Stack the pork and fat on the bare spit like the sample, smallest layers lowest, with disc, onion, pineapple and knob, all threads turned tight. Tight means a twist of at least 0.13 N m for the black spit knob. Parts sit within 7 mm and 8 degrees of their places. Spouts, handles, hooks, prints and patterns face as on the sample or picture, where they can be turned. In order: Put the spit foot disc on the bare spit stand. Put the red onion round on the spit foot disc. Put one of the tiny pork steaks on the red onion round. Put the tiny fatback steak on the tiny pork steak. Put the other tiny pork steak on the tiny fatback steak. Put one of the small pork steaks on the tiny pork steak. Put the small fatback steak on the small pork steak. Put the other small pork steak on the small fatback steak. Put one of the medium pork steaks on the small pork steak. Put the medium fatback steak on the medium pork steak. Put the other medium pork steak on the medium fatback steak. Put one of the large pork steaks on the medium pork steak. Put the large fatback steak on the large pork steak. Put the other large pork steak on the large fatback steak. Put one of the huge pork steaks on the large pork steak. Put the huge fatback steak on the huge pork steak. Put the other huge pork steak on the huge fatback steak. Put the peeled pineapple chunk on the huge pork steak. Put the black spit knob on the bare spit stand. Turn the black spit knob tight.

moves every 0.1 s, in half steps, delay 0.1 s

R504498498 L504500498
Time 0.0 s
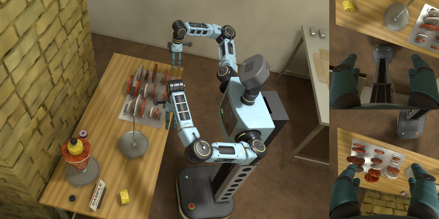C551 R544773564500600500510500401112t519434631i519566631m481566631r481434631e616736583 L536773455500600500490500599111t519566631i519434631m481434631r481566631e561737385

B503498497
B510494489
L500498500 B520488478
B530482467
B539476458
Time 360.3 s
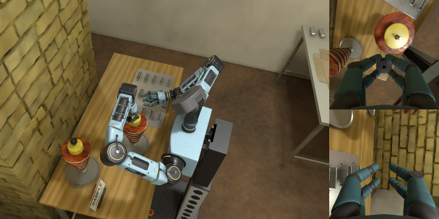C551 R504836531403518482482402497019t519482631i519518631m481518631r481483631e604766549 L486789463501600500594499534005t519510630i519488630m481487630r481514630e476750389

L527494563502412501500e532472559
L521504549502422501500e526478546
L515510538502436501500e520484534
L509514521503460500500
L506512509
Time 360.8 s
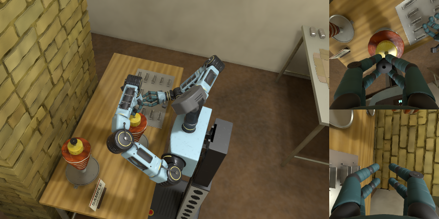C551 R504836531403518482482402497019t519482631i519518631m481518631r481483631e604766549 L490790474500600500563500578005t519510630i519488630m481487630r481514630e481746398

L503508500
L502504497
hold
hold
hold
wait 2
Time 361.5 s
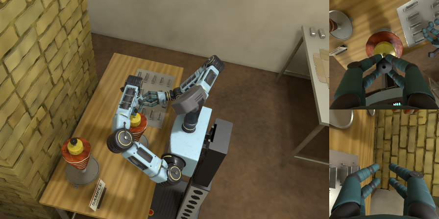C551 R504836531403518482482402497019t519482631i519518631m481518631r481483631e604766549 L490791475500600501561499579005t519510630i519488630m481487630r481514630e481746398

L501498496
hold
L501498496
L501500496
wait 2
L503500500499500502500
L503500502
L503502502
L502504501
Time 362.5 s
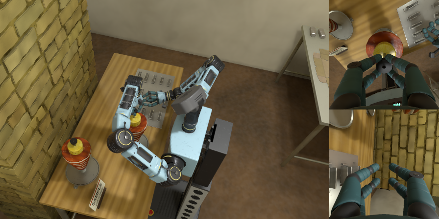C551 R504836531403518482482402497019t519482631i519518631m481518631r481483631e604766549 L490791475500600501561500579005t519510630i519488630m481487630r481514630e481746399

L501506498
hold
L502504497
L502502497
hold
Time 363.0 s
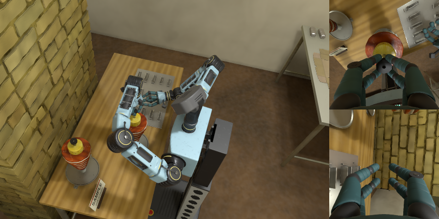C551 R504836531403518482482402497019t519482631i519518631m481518631r481483631e604766549 L490792475500600501561500579005t519510630i519488630m481487630r481514630e481747399

hold
Lt500493497r500483492
L502502497
L502504497
L502508497
L502512497
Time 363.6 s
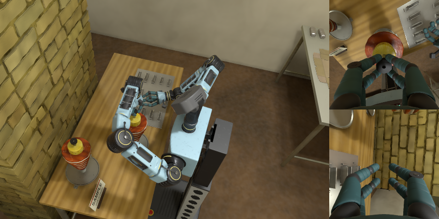C551 R504836531403518482482402497019t519482631i519518631m481518631r481483631e604766549 L490793475500600501561500579006t519510630i519488631m481487630r481514630e480747399

L502514497
L501514498
L500512497
L500512497
L501510496
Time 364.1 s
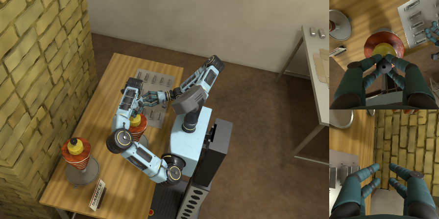C551 R504836531403518482482402497019t519482631i519518631m481518631r481483631e604766549 L490796475500600501561500579006t519510630i519488631m481487630r481514630e480748399

L501510496
L502498497
hold
hold
hold
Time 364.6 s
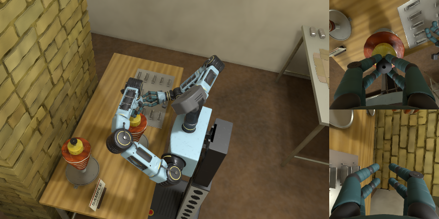C551 R504836531403518482482402497019t519482631i519518631m481518631r481483631e604766549 L490796475500600501561500579005t519509630i519488631m481487630r481514630e480748399

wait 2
L502500497500520500500
L502500497500544500500
L502500497500580500500
L501500496500606500500
L501500496499622502500e490522507
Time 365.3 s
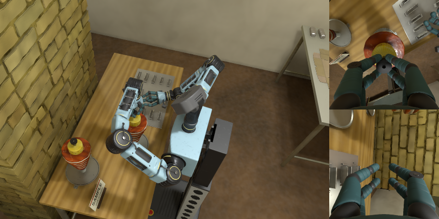C551 R504836531403518482482402497019t519482631i519518631m481518631r481483631e604766549 L490796475500600500582500557005t519509630i519488631m481487630r481514630e478751400

L501500496499628502500
L501500496500630500500
L500500497500630500500
L500500497500630500500e494522508
L500500497499630502500
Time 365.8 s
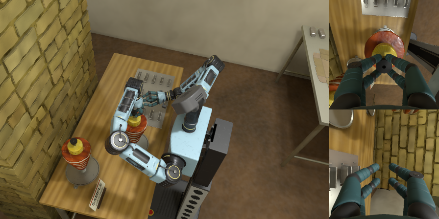C551 R504836531403518482482402497019t519482631i519518631m481518631r481483631e604766550 L490796475500600500597500475005t519510630i519488631m481487630r481514630e476756401

L500500497499630502500
L500500497500630500500
L500500497498630499500e499506504
L500500497500632500500e502494501
L500500497499632502500
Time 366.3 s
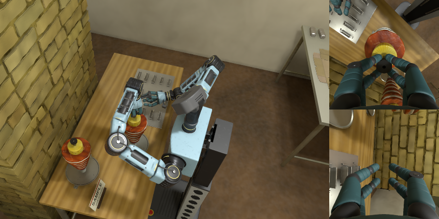C551 R504836531403518482482402497019t519482631i519518631m481518631r481483631e604766549 L490796475500600500525500403005t519510630i519488631m481487630r481514630e475759402

L500500497500630500500e499506504
L500500497499630502500e503496502
L498500499500630500500t499491496r500485494
L500500497500630500500e500502503
L498500499500630500500e502494501
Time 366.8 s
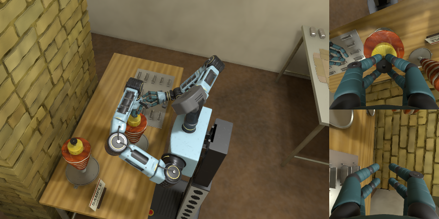C551 R504836531403518482482402497019t519482631i519518631m481518631r481483631e604766549 L490796475500600500441500419005t519509630i519488631m481487630r481514630e475759402

L500500500499630502500
L500500500499630502500e502498504
L500500500500630500500e502498501
L501500498500630500500e501496498
L501500498500630500500
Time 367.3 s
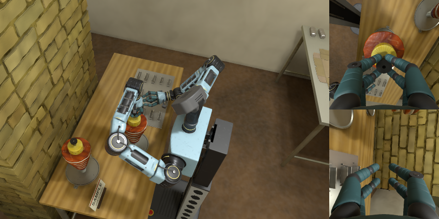C551 R504836531403518482482402497019t519482631i519518631m481518631r481483631e604766550 L490796475500600500400500504005t519509630i519488631m481487630r481514630e475759402

L501500498502630501500e499504502
L501500498500632500500e503494500
L501500498500632500500
L501500498500630500500t499497498i500509496m500508497r500490497e499504504
L501500498502622501500t499506500i500498499m500498500r500500499
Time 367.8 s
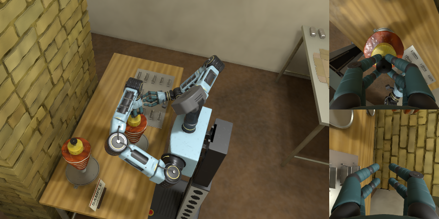C551 R504836531403518482482402497019t519482631i519518631m481518631r481483631e604766549 L490796475500600500456500590005t519509630i519488631m481487630r481514630e475760402

L501500498502586501500t500512501i500491500m500491501r500507501
L502500497502546501500t500512501i500490501m500491501r500508501
L502500497t500509501i500490501m500491501r500508501
Lt500504500i500495500r500504500
L502500497500500500500t500501500i500499500m500499500r500501500
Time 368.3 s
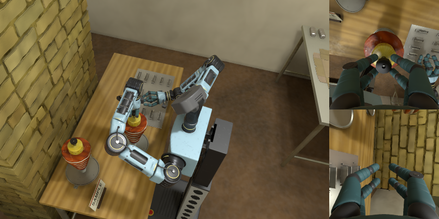C551 R504836531403518482482402497019t519482631i519518631m481518631r481483631e604766550 L490797475500600500502500600027t519522631i519478631m481478631r481522631e475761402

L502500497500496500500
L502500497500478500500t500499500
L501498498500454500500
L502498497500420500500e506484499
L502498497500394500500
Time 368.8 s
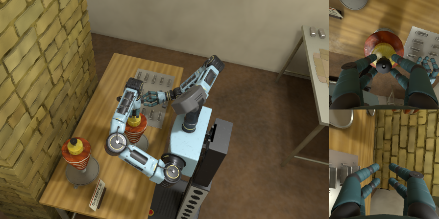C551 R504836531403518482482402497019t519482631i519518631m481518631r481483631e604766550 L490797475500600500491500600029t519523631i519477631m481477631r481523631e475761402

L501498496500376500500
L501498496500370500500e508478496
L500500497500366500500
L501500498502366501500e510472493
L501498498502366501500
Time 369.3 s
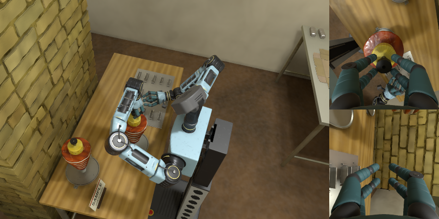C551 R504836531403518482482402497019t519482631i519518631m481518631r481483631e604766549 L490797475500600500418500557029t519522631i519477631m481477631r481523631e476757401

L502498497503368500500
L502498497501368498500e511474495
L502500497501368498500
L500498497500366500500
L501498498500366500500e515474496
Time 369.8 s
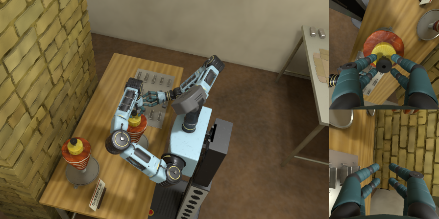C551 R504836531403518482482402497019t519482631i519518631m481518631r481483631e604766550 L490797475500600500407500462029t519522631i519477631m481477631r481523631e478751400

L502498497500368500500
L502500497502368501500e521468495
L501500496502368501500
L501498496503366500500e522466496
L502498497501366498500
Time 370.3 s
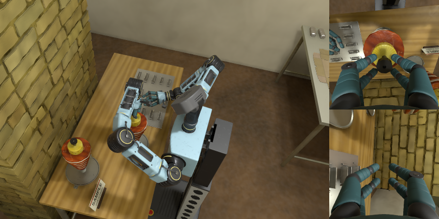C551 R504836531403518482482402497019t519482631i519518631m481518631r481483631e604766549 L490797475499600500491500400029t519522631i519477631m481477631r481523631e483744399

L502498497501368498500
L501500498501368498500e526470501
L500498497502368501500
L501498496502366501500
L502498497502366501500e532468503
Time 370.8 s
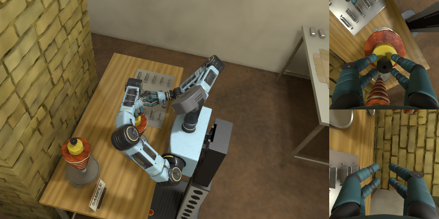C551 R504836531403518482482402497019t519482631i519518631m481518631r481483631e604766549 L490797475500600500572500431029t519522631i519477631m481477631r481523631e487738398

L502498497500368500500
L502498497500368500500
L501498498500368500500
L501500496502366501500t500496500i500505500m500505500r500495500e509492501
L502500497502368501500
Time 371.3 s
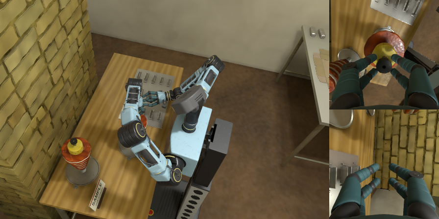C551 R504836531403518482482402497019t519482631i519518631m481518631r481483631e604766549 L490797475500600500597500523029t519522631i519477631m481477631r481523631e493732399

L501500496502374501500t500496500i500505500m500505500r500495500
L500498497500412500500t500496500i500505500m500505500r500495500
L502498497500454500500t500496500i500505500m500505500r500495500
Lt500496500i500505500m500505500r500495500
Lt500496500i500505500m500505500r500501500
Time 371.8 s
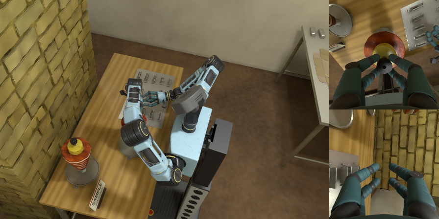C551 R504836531403518482482402497019t519482631i519518631m481518631r481483631e604766549 L490797475500600500553501585015t519516631i519484631m481484631r481516631e496730399

Lt500498500i500505500m500499500r500501500
Lt500498499i500504498m500505498r500494498
Lt500494497i500509495m500511495r500486495
L501500498500504500500t500493497i500510495m500512495r500485495
L501498498500522500500r500488496
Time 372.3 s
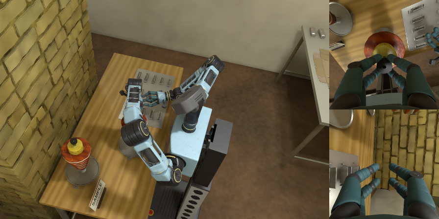C551 R504836531403518482482402497019t519482631i519518631m481518631r481483631e604766549 L490797475499600500552501585009t519514631i519488631m481486631r481514631e496730399

L501498498500546500500
L501498498500580500500e478518497
L502498497500606500500i500510496m500512496r500488495
L501498498500624500500t500493497i500512495m500513495r500486494e469526495
L502498497500630500500t500492497i500514494m500515494r500485493
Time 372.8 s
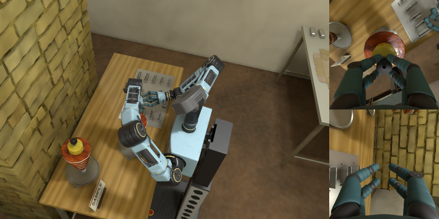C551 R504836531403518482482402497019t519482631i519518631m481518631r481483631e604766549 L490797475499600500587501550008t519513630i519488630m481487631r481513631e491734399

L501498498500632500500r500484493e470530498
L502498497500632500500
L502498497500632500500e473532500
L502498497500632500500
L500498497500632500500e478530504
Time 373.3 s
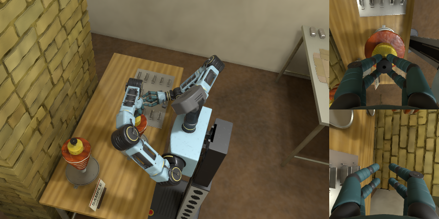C551 R504836531403518482482402497019t519482631i519518631m481518631r481483631e604766549 L490797475499600500593501465007t519512630i519489630m481487631r481513631e486740398

L500498497500632500500
L500498497500632500500
L500498497498632499500e483530507
L500500497498632499500
L500498497499632502500
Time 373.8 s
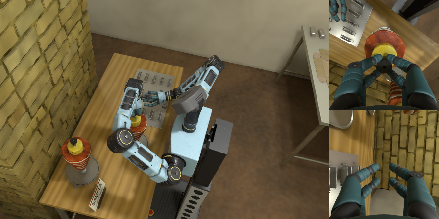C551 R504836531403518482482402497019t519482631i519518631m481518631r481483631e604766549 L490797475500600500522501402007t519512630i519489630m481488631r481513631e481747399

L500498497500632500500e488526506
L500498497500632500500
L500500497500632500500
L500500497499632502500e491522509
L500498497499632502500
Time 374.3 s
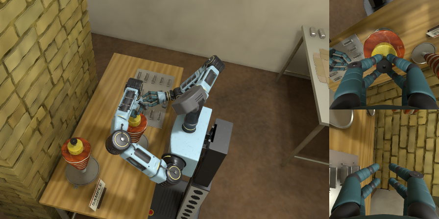C551 R504836531403518482482402497019t519482631i519518631m481518631r481483631e604766549 L490797475500600500430500428007t519512630i519488630m481488631r481513631e477753400

L501498498499632502500
L500500497500632500500e493522507
L501500498500632500500
L501500498500632500500
L501498498499632502500e497516508
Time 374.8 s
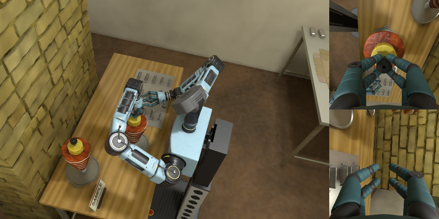C551 R504836531403518482482402497019t519482631i519518631m481518631r481483631e604766549 L490797475500600500402500518007t519512630i519488630m481487631r481513631e476758401

L501500498499632502500e500502503
L501498498499628502500t499495498i501511495m501511495r501488495e503492500
L501498498500608500500t500498500i500504499m500504499r500496499
L501498498500584500500t500501500i500499500m500499500r500501500
L501500498500550500500t500503500i500497500m500497500r500503500
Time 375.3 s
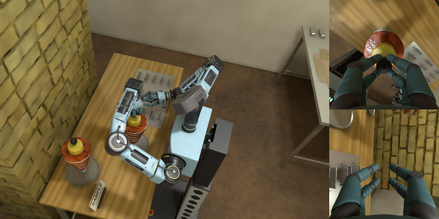C551 R504836531403518482482402497019t519482631i519518631m481518631r481483631e604766550 L490797475500600500458500591008t519512630i519488631m481487631r481513631e475759402

Lt500505500i500495500m500495500r500505500
Lt500510501i500491500m500492500r500509500
Lt500507501i500490500m500491500
Lt499504500i500494500m500495500r500504500
L502498497502496501500i500498500
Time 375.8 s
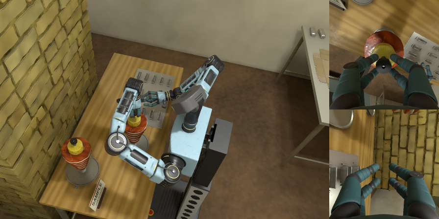C551 R504836531403518482482402497019t519482631i519518631m481518631r481483631e604766550 L490797475500600500479500598026t519521631i519479631m481479631r481521631e475761402

L502498497502480501500i500501500m500501500
L502498497500456500500i500501500m500501500e504488498
L501500496500422500500
L501498496500392500500
L502500497500376500500e508478496
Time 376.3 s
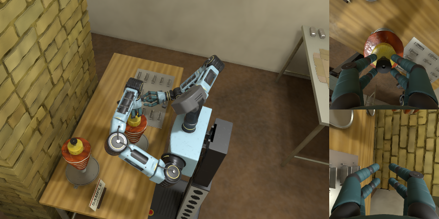C551 R504836531403518482482402497019t519482631i519518631m481518631r481483631e604766550 L490797475499600500457500590028t518522631i519477631m481477631r481522631e475759402

L501498498501370498500
L501498498501368498500
L501498498502368501500e511476495
L502500497500368500500
L501498496500368500500e513470495
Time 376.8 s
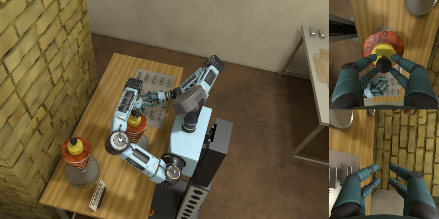C551 R504836531403518482482402497019t519482631i519518631m481518631r481483631e604766550 L490797475500600500402500517028t518522631i519477631m481478631r481522631e477755401

L501498496501368498500
L501498496502368501500
L502500497500368500500e515472496
L502500497500368500500
L502498497501368498500e520468497
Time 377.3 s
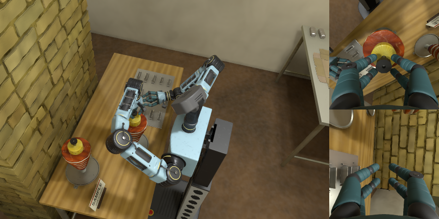C551 R504836531403518482482402497019t519482631i519518631m481518631r481483631e604766549 L490797475499600500431499427028t518522631i519477631m481478631r481522631e479749399

L501498498503368500500
L501498498502368501500
L502498497500368500500e523470499
L502498497500368500500
L501498496502368501500e528466498
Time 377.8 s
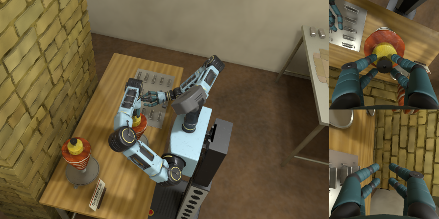C551 R504836531403518482482402497019t519482631i519518631m481518631r481483631e604766549 L490797475500600500532500405028t518522631i519477631m481478631r481522631e485741399

L502498497502368501500
L501498496503368500500e532468500
L502498497501368498500
L501500498503368500500e537468504
L501500498500368500500e527476504
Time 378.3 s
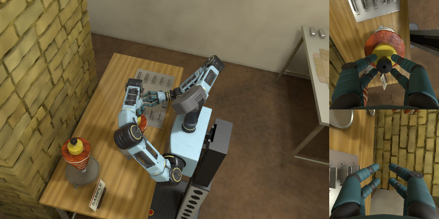C551 R504836531403518482482402497019t519482631i519518631m481518631r481483631e604766549 L490797475500600500594500466028t518522631i519477631m481478631r481522631e490736398

L500498497502368501500
L501498496500368500500e508494503
L502500497500372500500t500496500i500505500m500505500r500494500
L502500497500390500500
L502498497502416501500t500496500i500505500m500505500
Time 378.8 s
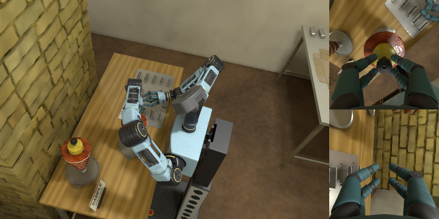C551 R504836531403518482482402497019t519482631i519518631m481518631r481483631e604766549 L490797475500600500581500559027t518521631i519478631m481479631r481521631e494732399

L502498497502450501500t500496500i500505500m500505500r500494500
Lt500496500i500505500m500505500r500495500
Lt500496500i500505500m500505500r500494500
Lt500496500i500505500m500501500r500499500
L500500497500500500500t500498500i500499500
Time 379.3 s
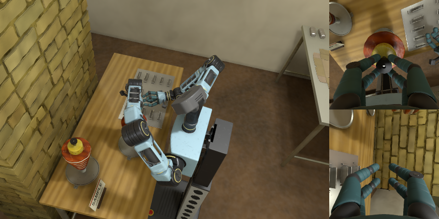C551 R504836531403518482482402497019t519482631i519518631m481518631r481483631e604766549 L490797475499600500552500585012t518514631i519485631m481485632r481514632e496730399

Lt500497499i500506498m500508497r500492497
Lt500494497i500511495m500513495r500486494
L502500497500504500500i500512495m500513495r500486494
L501498498500522500500
L501498498500548500500i500510496
L501498498500582500500e477518498
L501498496500610500500t500495498i500511496m500512495r500487495
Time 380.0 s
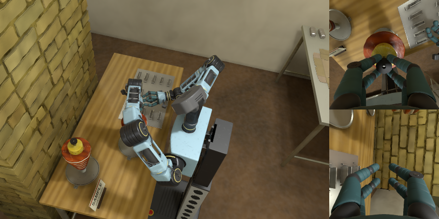C551 R504836531403518482482402497019t519482631i519518631m481518631r481483631e604766549 L490797475500600500571500571009t518513630i519488630m481487631r481513631e494732399

L502498497500628500500t500493498i500512495m500514494r500485494
L501498498500634500500t500492497i500514494m500515493r500483493e467532499
L500498497500634500500m500516493r500483492
L500498497500634500500
L501498498500636500500e472532502
